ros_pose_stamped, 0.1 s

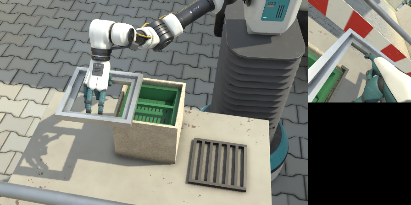R 541 -597 249, -6 1 -100, 99 -10 -6, 94, tips 14 -21 117, 25 135 105, 5 40 64, -12 138 105, -28 100 105. Base. Camera 1408 -365 1145, -69 -6 -72, -8 100 0
pose: {position: {x: 0.5412, y: -0.5967, z: 0.2493}, orientation: {x: -0.742, y: -0.669, z: 0.018, w: 0.024}}
gripper: {position: 0.0937}
thumb: {thumb_x: 0.0141, thumb_y: -0.0208, thumb_z: 0.1171}
index: {index_x: 0.0250, index_y: 0.1353, index_z: 0.1049}
middle: {middle_x: 0.0051, middle_y: 0.0405, middle_z: 0.0643}
ring: {ring_x: -0.0120, ring_y: 0.1382, ring_z: 0.1047}
little: {little_x: -0.0280, little_y: 0.0998, little_z: 0.1048}
base: {forward: 0.0000, left: 0.0000, turn_left: 0.000}

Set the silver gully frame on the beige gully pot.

pose: {position: {x: 0.5416, y: -0.5960, z: 0.2540}, orientation: {x: -0.742, y: -0.669, z: 0.017, w: 0.021}}
gripper: {position: 0.0960}
thumb: {thumb_x: 0.0152, thumb_y: -0.0360, thumb_z: 0.1076}
index: {index_x: 0.0238, index_y: 0.1417, index_z: 0.0985}
middle: {middle_x: 0.0051, middle_y: 0.0406, middle_z: 0.0643}
ring: {ring_x: -0.0115, ring_y: 0.1467, ring_z: 0.0954}
little: {little_x: -0.0284, little_y: 0.1003, little_z: 0.1051}
base: {forward: -0.0069, left: 0.0593, turn_left: -0.027}
